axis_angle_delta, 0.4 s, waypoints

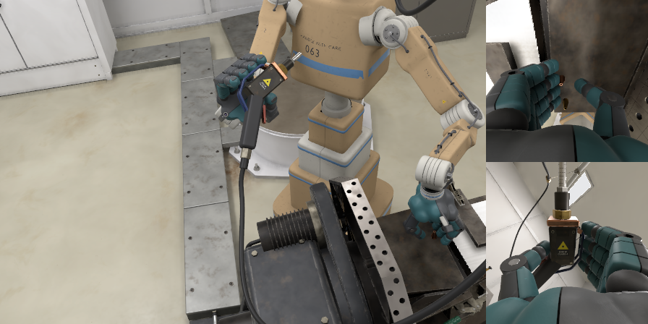R 726 195 1415, 26 63 73, -3 -75 66, 55, tips 0 -44 180, 43 37 183, 14 37 183, -14 37 183, -43 37 183. L 460 589 861, -10 10 -99, 72 -68 -14, 29, tips 0 29 181, 43 -26 183, 14 -26 183, -14 -26 183, -43 -26 183. Camera 1391 771 2017, -51 -51 -69, -62 78 -11

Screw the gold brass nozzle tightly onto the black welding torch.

right position: -0.2 0.0 0.3; rotation: 0.56 -0.81 -0.20 1.2; gripper: 4.0; thumb: 0.0 2.8 -0.5; index: 0.0 -1.0 -0.2; middle: 0.0 -1.2 -0.3; ring: 0.0 -1.2 -0.3; little: 0.0 -1.0 -0.2
left position: -2.1 -2.8 3.1; gripper: 2.9; thumb: 0.0 0.0 -0.1; index: 0.0 0.1 0.0; middle: 0.0 0.0 0.0; ring: 0.0 0.0 0.0; little: 0.0 0.1 0.0
